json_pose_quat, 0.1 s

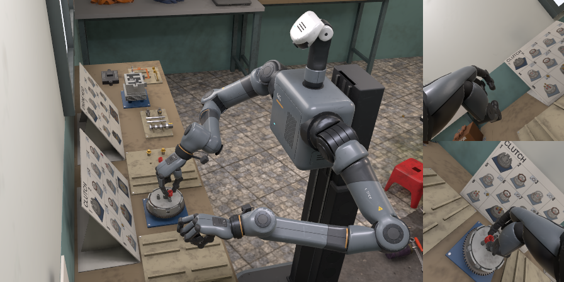R 518 -25 105, 0 1 -100, 99 14 0, 5, tips 16 30 123, 25 58 125, 6 45 63, -14 43 56. L 529 306 198, 64 -12 -75, -74 14 -66, 13, tips 17 -26 108, 26 -67 110, 6 -44 75, -13 -40 67. Base. Camera 731 1221 1154, -23 -80 -55, -97 25 4
{"right": {"position": [0.518, -0.025, 0.105], "rotation": [0.005, -0.657, -0.754, -0.004], "gripper": 0.005, "thumb": [0.016, 0.030, 0.123], "index": [0.025, 0.058, 0.125], "middle": [0.006, 0.045, 0.063], "ring": [-0.014, 0.043, 0.056]}, "left": {"position": [0.529, 0.306, 0.198], "rotation": [0.223, -0.598, 0.721, -0.270], "gripper": 0.013, "thumb": [0.017, -0.026, 0.108], "index": [0.026, -0.067, 0.110], "middle": [0.006, -0.044, 0.075], "ring": [-0.013, -0.040, 0.067]}, "base": [0.000, 0.000, 0.000]}

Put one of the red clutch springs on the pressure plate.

{"right": {"position": [0.518, -0.025, 0.103], "gripper": 0.000, "thumb": [0.019, 0.038, 0.121], "index": [0.024, 0.050, 0.122], "ring": [-0.013, 0.043, 0.056]}, "left": {"position": [0.529, 0.307, 0.198], "index": [0.026, -0.067, 0.109], "ring": [-0.013, -0.040, 0.066]}}
